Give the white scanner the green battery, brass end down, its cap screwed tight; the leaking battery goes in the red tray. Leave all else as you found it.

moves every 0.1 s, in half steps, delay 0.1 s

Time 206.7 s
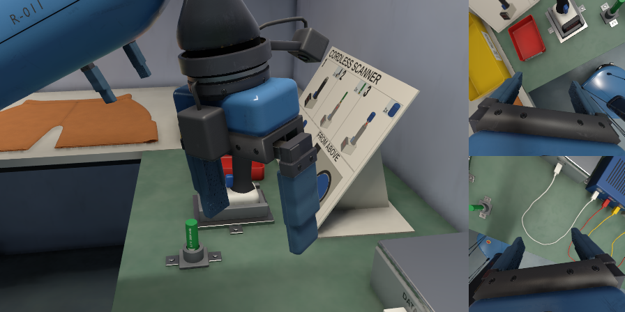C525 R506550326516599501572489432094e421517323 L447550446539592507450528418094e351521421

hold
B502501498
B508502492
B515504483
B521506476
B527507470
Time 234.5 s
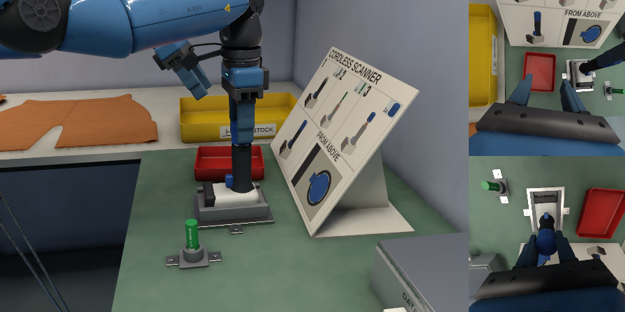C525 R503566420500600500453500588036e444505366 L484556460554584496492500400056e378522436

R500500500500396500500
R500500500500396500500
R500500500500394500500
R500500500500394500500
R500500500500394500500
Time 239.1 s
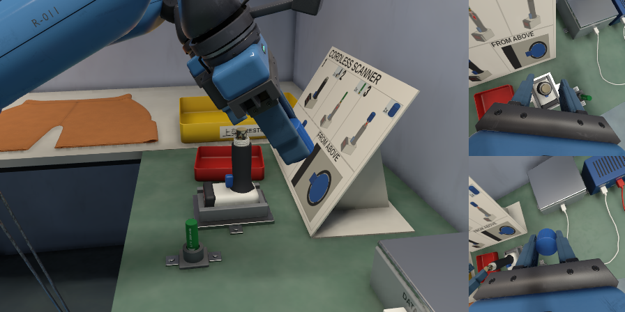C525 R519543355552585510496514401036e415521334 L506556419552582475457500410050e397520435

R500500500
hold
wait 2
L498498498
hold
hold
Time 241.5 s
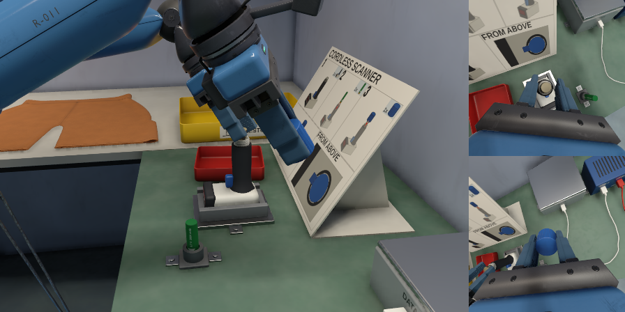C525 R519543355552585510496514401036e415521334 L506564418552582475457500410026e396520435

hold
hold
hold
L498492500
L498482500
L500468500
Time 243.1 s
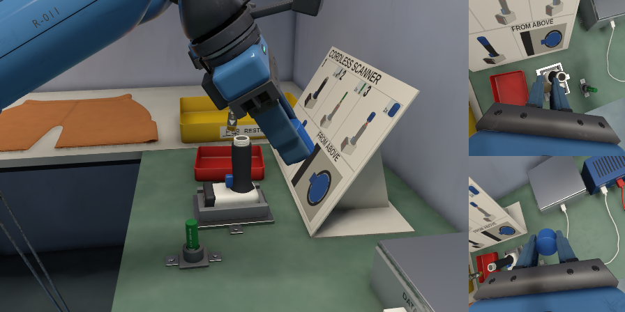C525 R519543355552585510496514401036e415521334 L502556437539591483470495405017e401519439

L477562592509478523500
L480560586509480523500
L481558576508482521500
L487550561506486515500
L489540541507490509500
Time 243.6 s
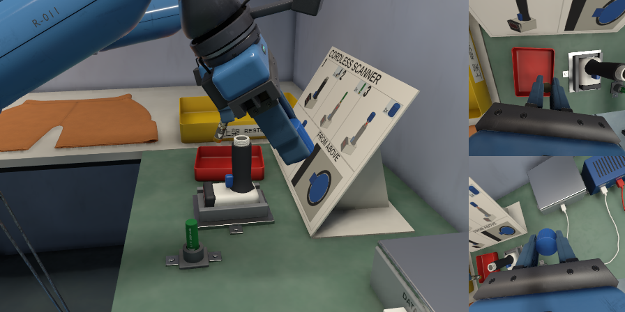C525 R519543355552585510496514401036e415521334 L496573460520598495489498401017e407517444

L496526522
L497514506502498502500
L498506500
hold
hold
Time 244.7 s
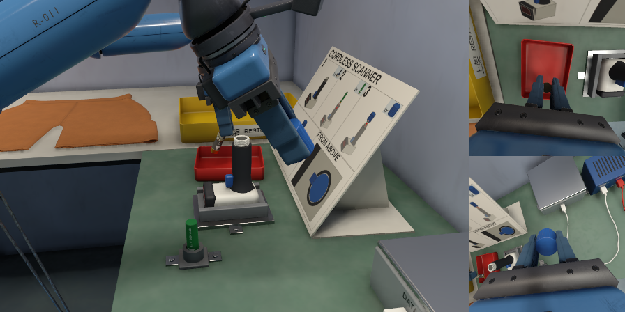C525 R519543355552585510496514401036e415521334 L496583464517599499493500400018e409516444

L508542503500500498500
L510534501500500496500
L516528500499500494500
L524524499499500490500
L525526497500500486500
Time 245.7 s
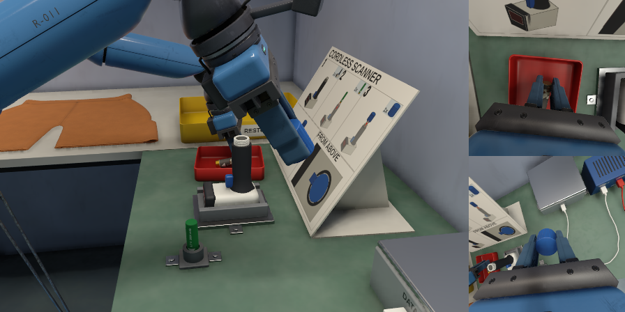C525 R519543355552585510496514401036e415521334 L505601464533594497493499400018e415513446

hold
L500502500500500498500
hold
hold
hold
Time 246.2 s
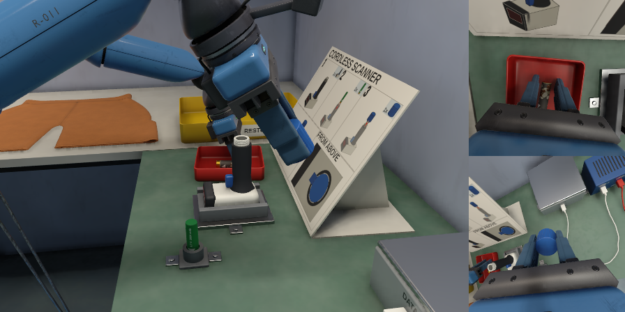C525 R519543355552585510496514401036e415521334 L505602464534594497493500400037e415513446

hold
hold
L500490498
L500476498
L498460498
L496446496
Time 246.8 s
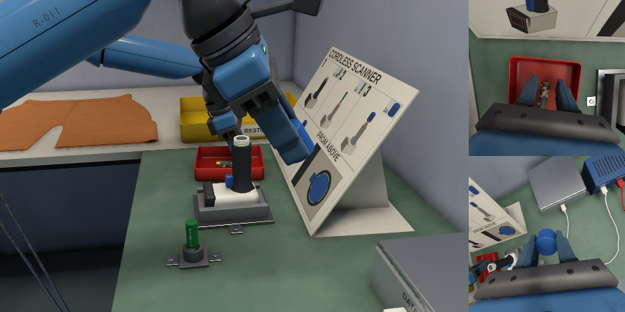C525 R519543355552585510496514401036e415521334 L505596464534594497493500400037e412515446

L490442481498504500500
L484446462498510500504
L475462439498514498500
L465476419496518496506
L459486405494522495500
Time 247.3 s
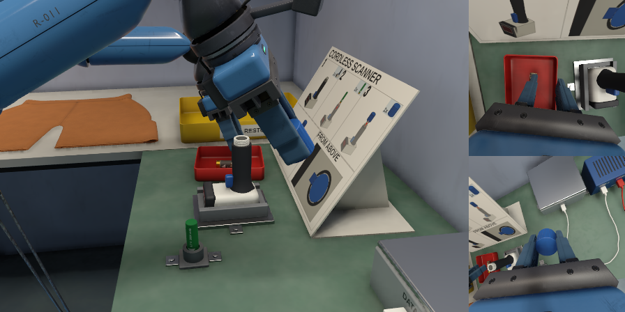C525 R519543355552585510496514401036e415521334 L500584451536593492483499402038e401519440

L457490400494524495508
L457492398494524495500
L459492399495524493503
L465492397495526493500
L472490396493526491503
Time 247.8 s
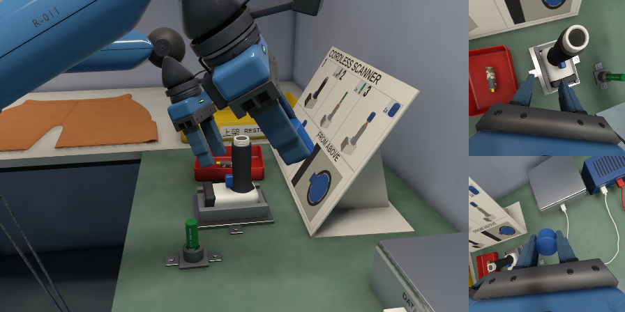C525 R519543355552585510496514401036e415521334 L488581424538591480460496408049e387522436

L482490393493526491500
L490488390495526489503
L497488389495528487500
L498490391493528487500
L499492403493524489500
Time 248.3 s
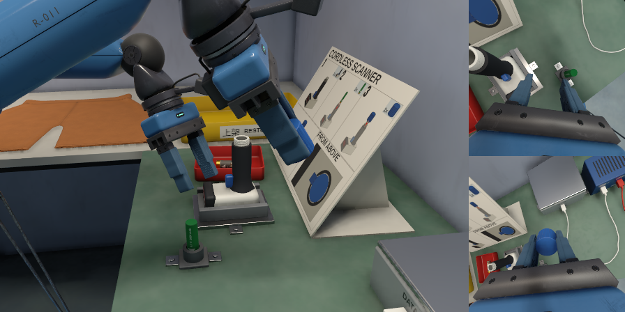C525 R519543355552585510496514401036e415521334 L485578394540585466438498421055e385522434

L499496417495520489503
L501502442497514492500
L500506466498510496500
L500508484
L500506496
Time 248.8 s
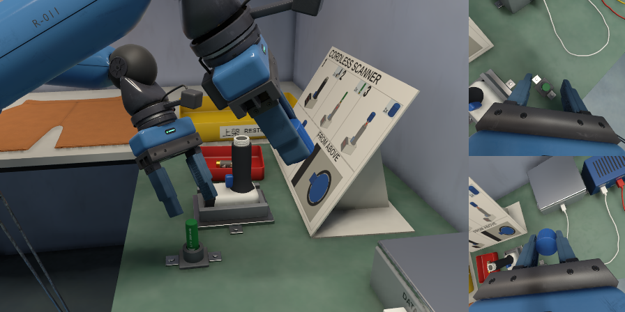C525 R519543355552585510496514401036e415521334 L485579380540582460429500429058e387521432

L500504500498500500500
hold
hold
hold
L500504500500500500494
L500510500500500500484
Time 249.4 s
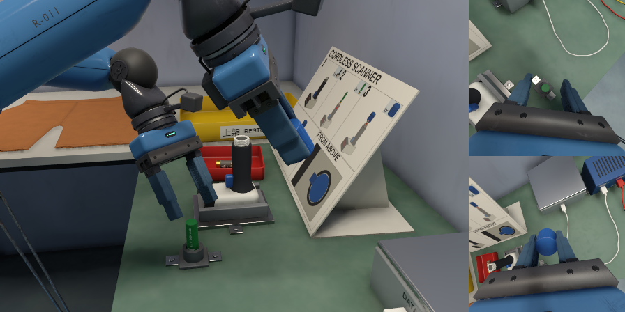C525 R519543355552585510496514401036e415521334 L485580380540582459429500429058e387521432

L500520500
L500526498500500500479
L500526498
L498526500502502500500
L498520500
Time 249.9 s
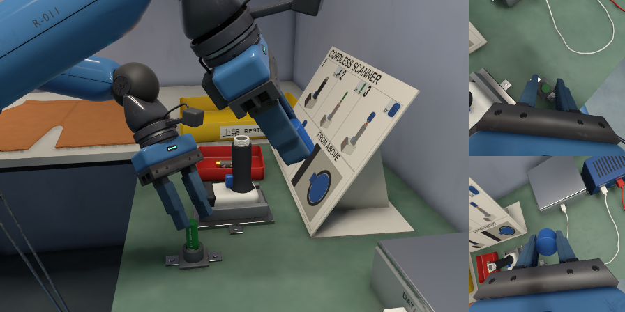C525 R519543355552585510496514401036e415521334 L485587380540582459429500430035e389521432

L500510500
L500504500
hold
hold
L500500500500500500465
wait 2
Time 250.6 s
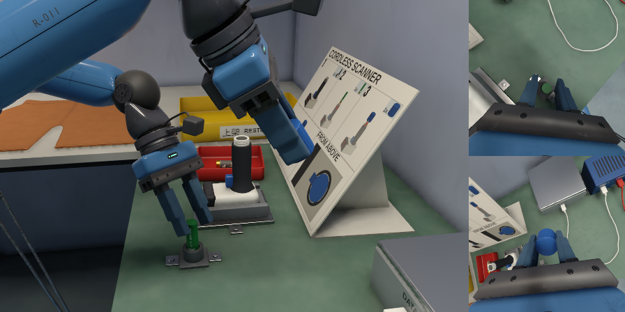C525 R519543355552585510496514401036e415521334 L485589379540582459429500430035e389521431

hold
hold
hold
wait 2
L498490500
L498480502
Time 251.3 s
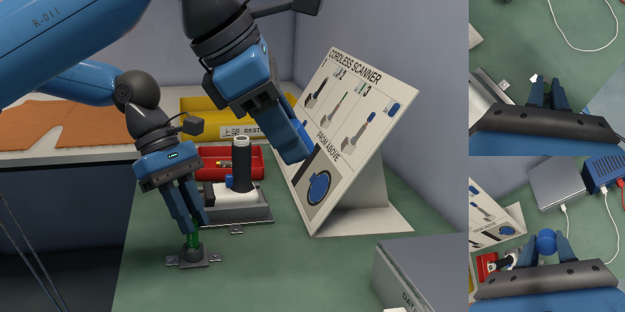C525 R519543355552585510496514401036e415521334 L485588379540582459429500430017e389521431

L500466500
L500452502
L499440508500498500500
L500434516500494500500
L502432534500490500500
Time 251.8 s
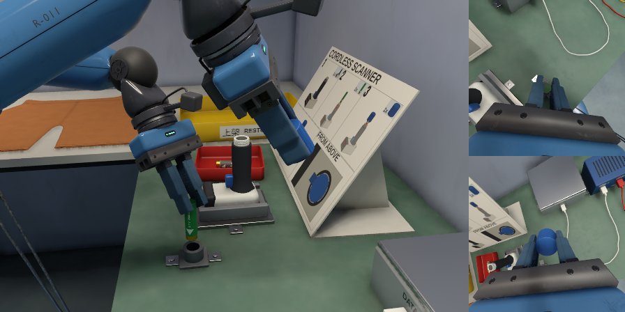C525 R519543355552585510496514401036e415521334 L485576381541582460430500429017e386522433

L504434551500484500500
L511436566500480502500
L520440575502480502500
L534446574502480500500
L548450574500480500500
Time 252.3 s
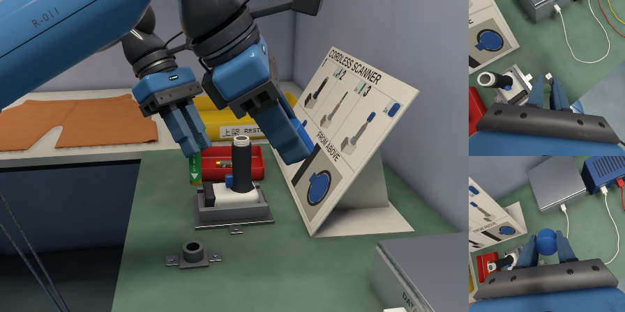C525 R519543355552585510496514401036e415521334 L488558397546583467442500419017e385522434

L558454571500482500500
L561460567500484498500
L554470559500486498500
L541480547500490500500
L527492531500494500500
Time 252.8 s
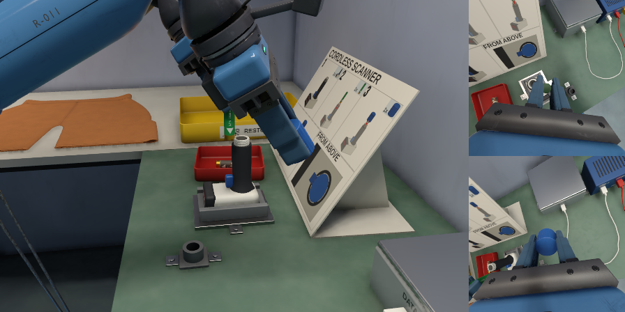C525 R519543355552585510496514401036e415521334 L503548415551582474455500411017e397520435

L512504516502496498500
L505508507
L500508500
hold
hold
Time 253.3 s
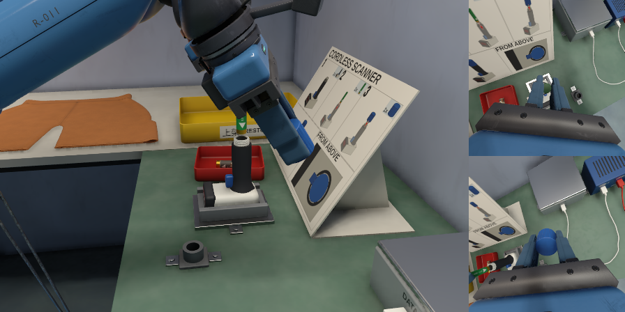C525 R519543355552585510496514401036e415521334 L506549418552582476457501410017e398520435

hold
L500500500498500500505
L500504500
L500510500
L500514500
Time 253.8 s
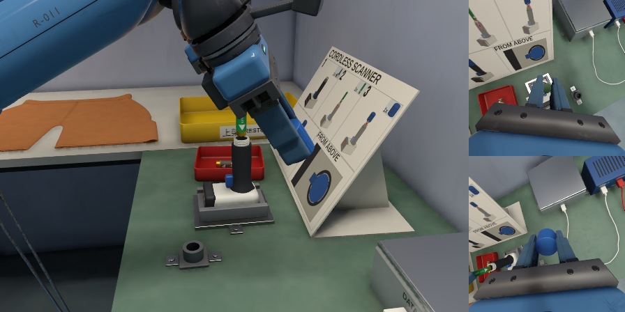C525 R519543355552585510496514401036e415521334 L506550418552582475457500410017e398520435

L500522500
L498528500
L498534500
L498538500
L500536500
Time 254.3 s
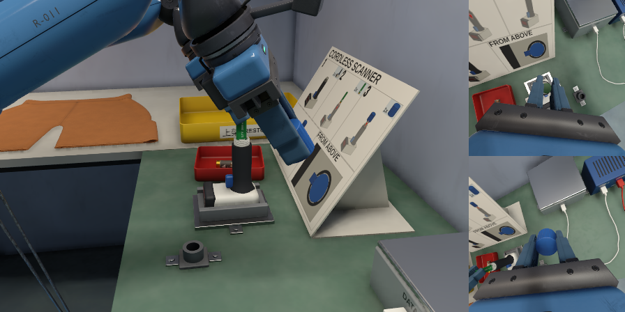C525 R519543355552585510496514401036e415521334 L506558418552582475457500410018e396520435

L500530500
L500520500
L498510500
hold
hold
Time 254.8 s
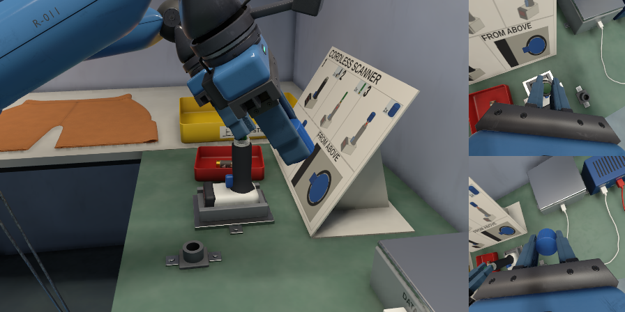C525 R519543355552585510496514401036e415521334 L506564418552582475457500410018e396520435

L500500500500500502522
hold
hold
hold
hold
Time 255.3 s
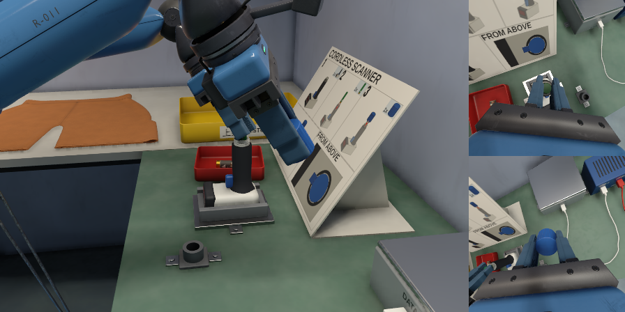C525 R519543355552585510496514401036e415521334 L506564418551582475457500410030e396520435

hold
hold
hold
R497502512498498502500 L500492500
R493504525495494506500 L500484500
R489508547491488511500 L495474507500498500500
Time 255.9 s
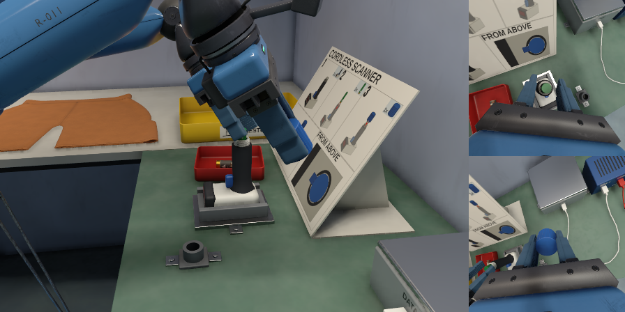C525 R518544358550586510498513401036e416521334 L506562418551582475457500410040e396520435

R484512569488484515500 L490470517500496500503
R478514586486480519500 L480470534500492502500
R475516598485476522500 L466474552500488502507
R474516602487474523500 L455484573500482502500
R474516602487472523500 L448492585502478504504
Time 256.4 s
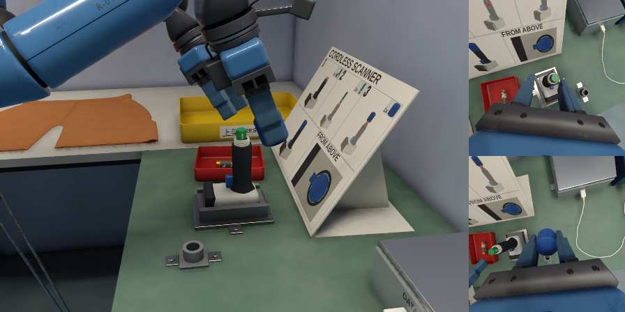C525 R513548381532594506517501401036e426519343 L499555430552583480466499406047e389521437

R474514602487472525500 L445494590502478502500
R474514602489474525500 L445494590502478502503
R474514600491474523500 L450496581502478502500
R475516596493474523500 L458498570500482500500
R478516582496478520500 L470498549500488500500
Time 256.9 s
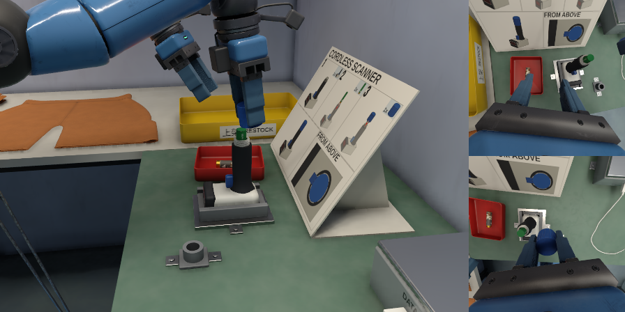C525 R506553409509600501542497409036e439510359 L485554453554584491485499401054e378522436

R483516564498482516500 L480498530502492500500
R489518541499488510500 L490498513
R496516520499494506500
R497512508
R500508502
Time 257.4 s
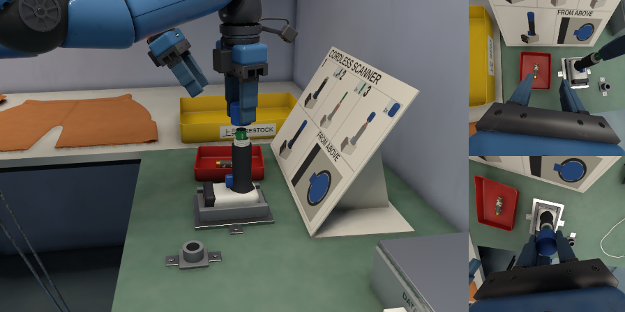C525 R503557419500600500551500414036e444505366 L482553457554584494489500401054e377522436

L500500500
hold
hold
hold
R500504500
R500510500
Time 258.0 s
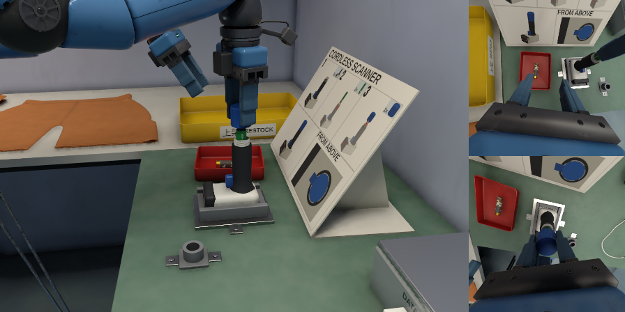C525 R503558419500600500551500414036e444505366 L482554457554584494489500401054e377522436

R500518500
R500522500
R500522500
R500522500
R500518500500500498500
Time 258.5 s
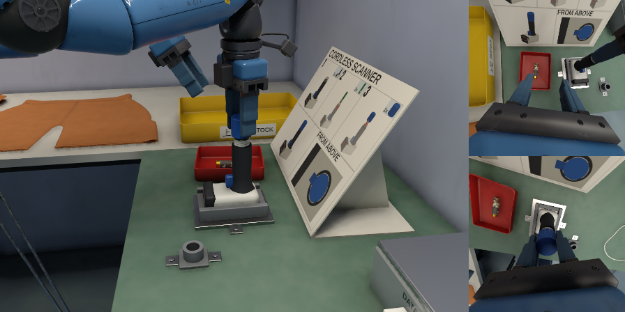C525 R503564420500600500551500414036e444505366 L482554457554584494489500401054e377522436

R500512500
R500508500
R500506500500506500500
R498504498500544500500
R498504498500582500500
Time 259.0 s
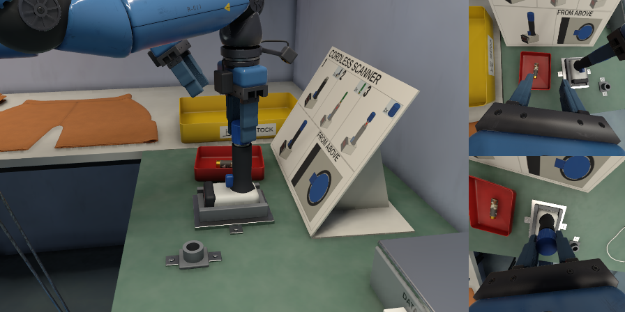C525 R503566419500600500538500408036e444505366 L482553457554584494489500401054e377522436

R500504500500600500500
R500504500500604500500
R500504500500604498500
R500504500500604500500
R500504500500604500500
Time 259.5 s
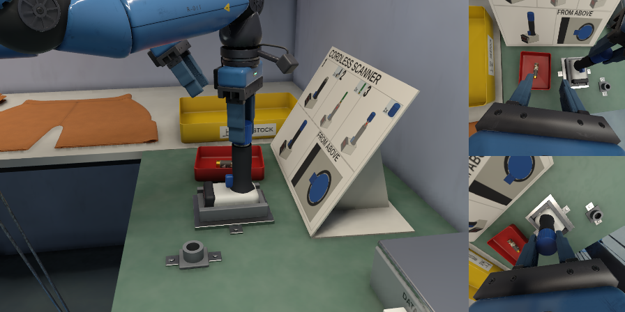C525 R503566419500600500446500416036e444505367 L482553457554584494489500401054e377522436

R500504500500604498500
R500504500500604500500
R500504500500604500500
R500504500500604498500
R500504500500606498500
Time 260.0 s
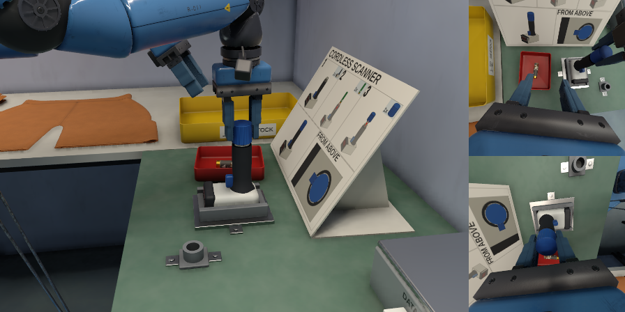C525 R503566419500600500400500498036e444505366 L482553457554584494489500401054e377522436

R500504500500606500500
R500504500500604500500
R500504500500604498500
R500504500500604498500
R500504500500604500500
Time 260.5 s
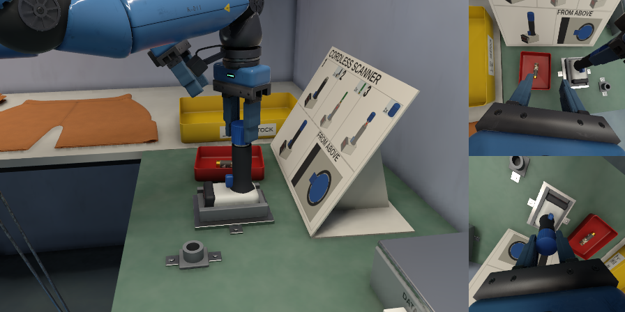C525 R503566419500600500443500582036e444505367 L482553457554584494489500401054e377522436

R500502500500604500500
R500502500500604498500
R500502500500604498500
R500502500500604500500
R500502500500604500500
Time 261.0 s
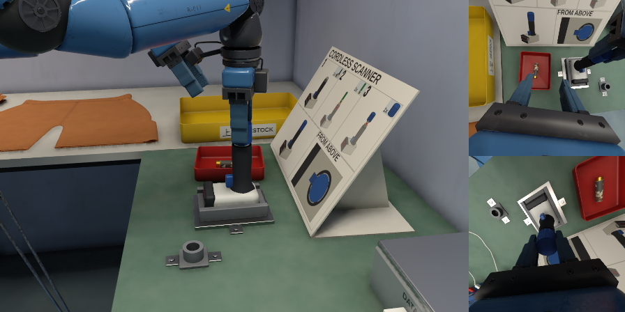C525 R503566419500600500537500593036e444505367 L482553457554584494489500401054e377522436

R500502500500604498500
R500502500500604498500
R500502500500604500500
R500502500500604500500
R500502500500602498500
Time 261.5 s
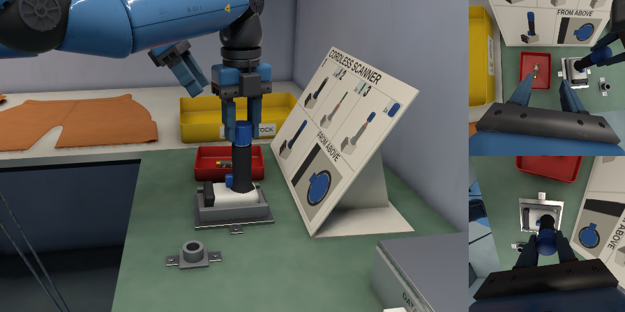C525 R503566419500600500598500520036e444505366 L482553457554584494489500401054e377522436

R500502500500602498500
R500502500500604500500
R500502500500596500511
R500502500500560500500
hold
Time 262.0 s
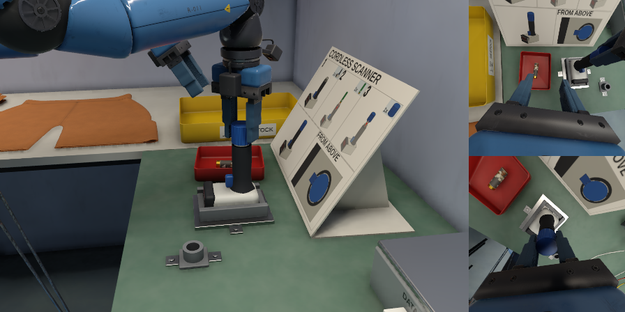C525 R503566419500600500580500440036e444505366 L482553457554584494489500401054e377522436

hold
R500500500500492498500
R500498500500454498500
R498498500500414500500
R498498498500396500500
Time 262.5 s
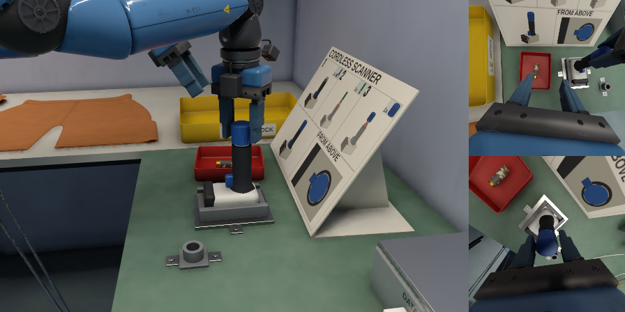C525 R503566420500600500595500470047e443506366 L482554457554584494489500401054e377522436

R500500498500392500500
R500500500498390500500
R500500500498390500500
R500500500500392500500
R500500500500392500500
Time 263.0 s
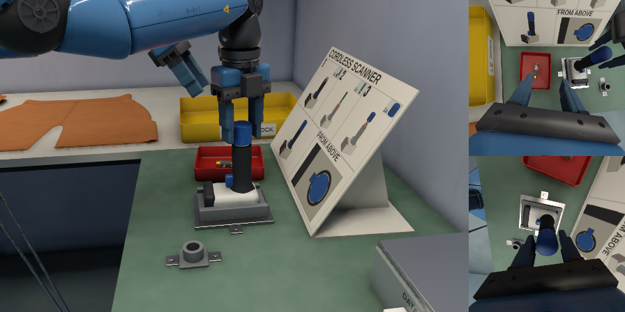C525 R503566419501600500575500567047e443506366 L482554457554584494489500401054e377522436

R500498500500392500500
R498498500498392500500
R500500500498392500500
R500500500500392500500
R500500500500392500500
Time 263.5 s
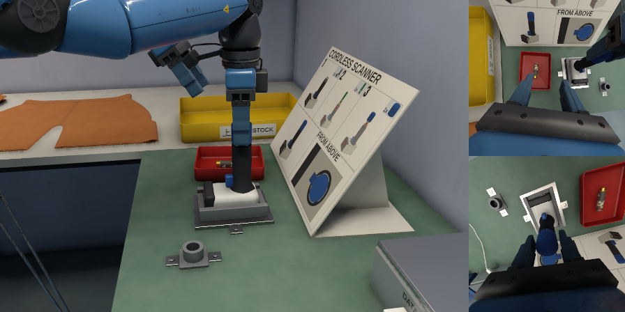C525 R503566420501600500481500598047e443506366 L482554457554584494489500401054e377522436

R498500500498392500500
R500500500498390500500
R500498500500392500500
R500498500500392500500
R500500500498392500500
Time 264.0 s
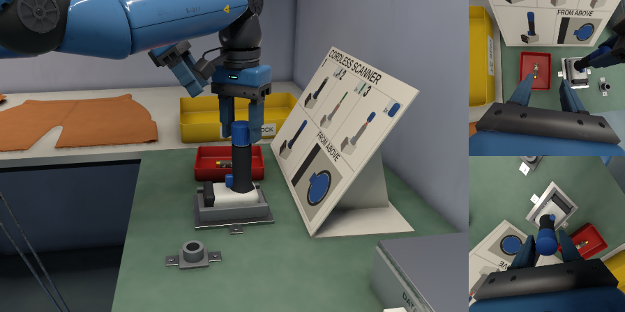C525 R503566420501600500406500533047e443506366 L482554457554584494489500401054e377522436

R500500500498392500500
R500500500500392500500
R500500500500390500500
R498500498500398500500
R498498500500438500500
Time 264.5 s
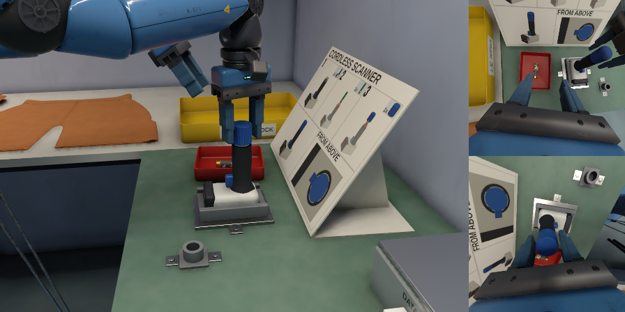C525 R503566419500600500422500437047e443506366 L482554457554584494489500401054e377522436

R500498500500478500500
R500500500
R500500500500502500460
R500500500500502500460
R500500500500500500460
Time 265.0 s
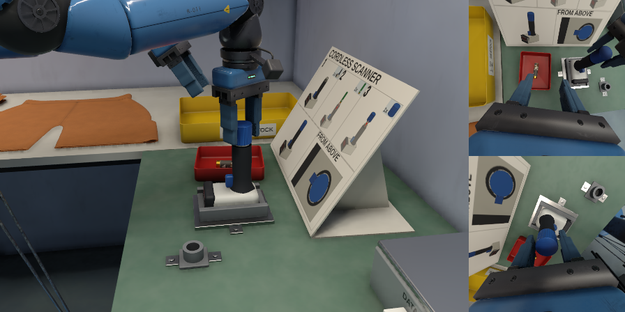C525 R503566420500600500428500430047e444506366 L482554457554584494489500401054e377522436

R500500500500500500460
R500498500500500500490
R500498500500500500490
R500498500500500500490
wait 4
R498500500500546500500
R498500500500592500500
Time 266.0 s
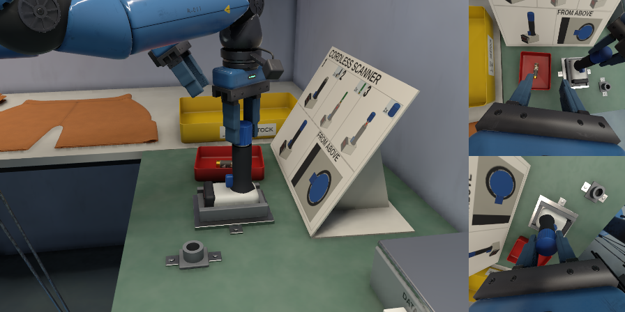C525 R503566419500600500419500441037e444506366 L482554457554584494489500401054e377522436

R498500500500608500500
R500500500500608500500
R500500500500608500500
R500500500500608500500
R500500500502608500500
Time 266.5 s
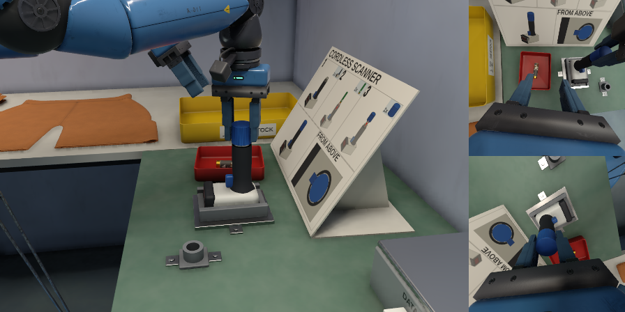C525 R503567419500600500408500539037e444505366 L482554457554584494489500401054e377522436

R500500500502608500500
R500500500500610500500
R500500500500610500500
R500500500502608500500
R500500500502608500500
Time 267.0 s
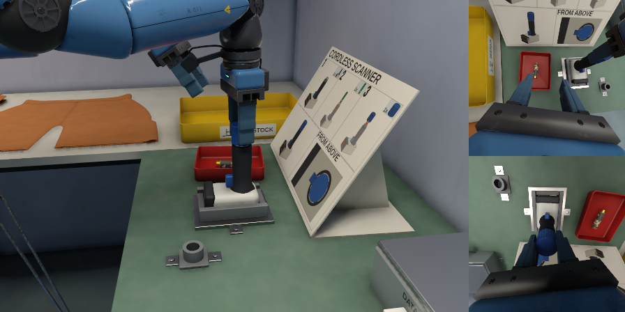C525 R503567419500600500487500599037e444505366 L482554457554584494489500401054e377522436

R500500500500608500500
R500500500500608500500
R500500500500610498500
R500500500500610498500
R500500500500608498500
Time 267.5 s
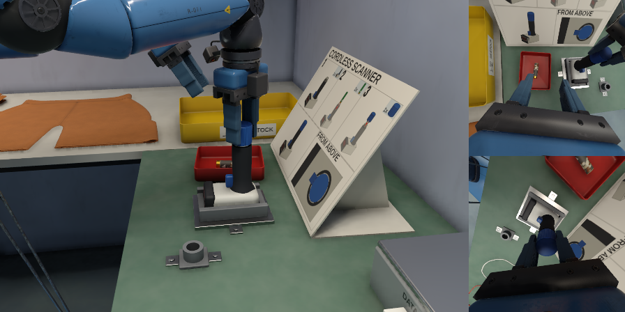C525 R503567419500600500579500562037e444505366 L482554457554584494489500401054e377522436

R500500500500608498500
R500500500500610498500
R500500500500610498500
R500500500500608498500
R500500500500600498510
